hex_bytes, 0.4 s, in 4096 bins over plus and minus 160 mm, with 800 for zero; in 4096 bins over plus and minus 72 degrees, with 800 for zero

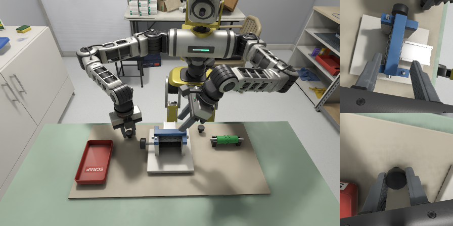R -157 623 504, -1 100 0, 90 1 43, 28. L 50 487 444, -50 87 0, -2 -1 100, 44. Camera 1498, 1 71 71, 100 -2 0

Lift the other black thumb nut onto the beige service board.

80380081A800800800FFE8507E7853800800800996
